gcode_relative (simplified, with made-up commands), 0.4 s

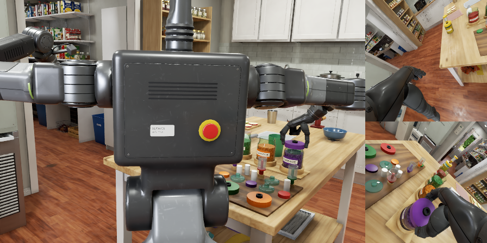R 435 -561 133, 1 0 -100, 65 76 1, 75, tips 15 1 124, 23 91 126, 6 91 125, -10 40 65, -21 39 59. L 409 362 321, 0 0 -100, -97 25 0, 96, tips 15 12 123, 21 -106 124, 4 -106 125, -13 -107 122, -28 -104 102. Base. Camera -704 87 480, 97 -14 -21, -14 -99 3

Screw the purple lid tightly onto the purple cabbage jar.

T1 G91 G1 X0.2 Y-0.2 Z-1.5 A-0.2 B0.5 C-7.5 S58.6
T1 M100 (thumb) 0.8 13.0 -3.1
T1 M100 (index) -0.9 -7.6 0.0
T1 M100 (middle) 0.0 -7.7 -1.1
T1 M100 (ring) 0.0 -0.1 -2.7
T1 M100 (little) 1.0 1.1 -3.4
T2 G91 G1 X-0.5 Y0.4 Z0.1
